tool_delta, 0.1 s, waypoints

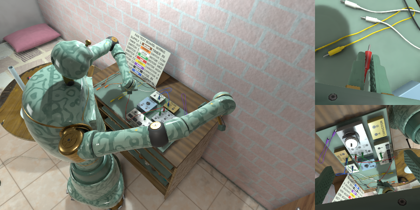R 247 770 558, -27 92 28, -73 -1 -68, 110. L -127 1031 971, -8 84 53, 99 -1 17, 10. Base. Camera 1948, 6 77 63, 100 -7 0

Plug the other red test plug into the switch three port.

R499500500500500499500 L481524430518469463490 B500500500
